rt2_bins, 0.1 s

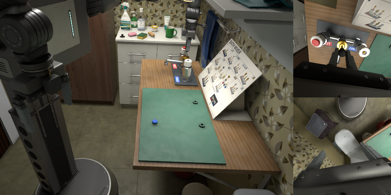R 350 -259 1210, 0 0 -100, 0 100 0, 110. L 429 701 1062, 0 0 -100, 43 -90 0, 22. Base. Camera 740 -532 1561, -34 74 -58, 90 44 4

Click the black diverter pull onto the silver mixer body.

0 128 128 128 128 128 128 0 128 128 125 128 128 128 222 128 128 128
